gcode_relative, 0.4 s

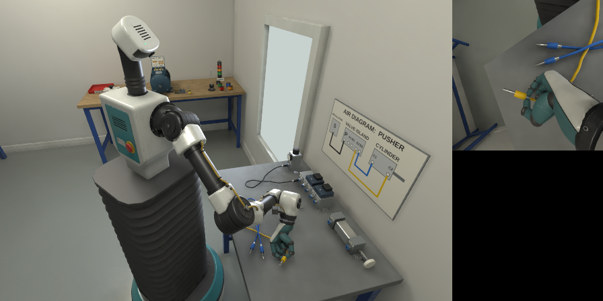R 100 -590 46, -50 -73 -47, -25 64 -73, 0, tips 17 35 106, 19 54 108, 6 45 63, -10 43 56, -22 42 51. Base. Camera -447 -729 892, 66 51 -55, 61 -79 -1

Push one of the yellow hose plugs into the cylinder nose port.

G91 G1 X2.3 Y-3.2 Z0.8 A-7.2 B-5.4 C-9.4 S0.1
